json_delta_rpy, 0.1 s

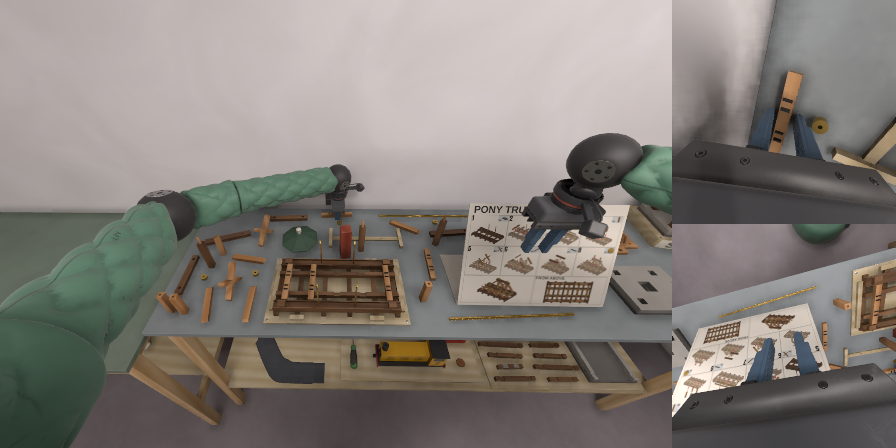R 542 -426 1162, 0 0 -100, 0 100 0, 28. L 942 14 899, 25 2 -97, -97 -7 -25, 28. Base. Head 1 43. Camera 148 -3 1593, 73 2 -69, 3 -100 0

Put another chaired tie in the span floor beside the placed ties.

{"right": {"position": {"x": -0.3, "y": -0.1, "z": 0.1}}, "left": {"position": {"x": -0.2, "y": 0.3, "z": -0.2}, "grip": 0.00}}
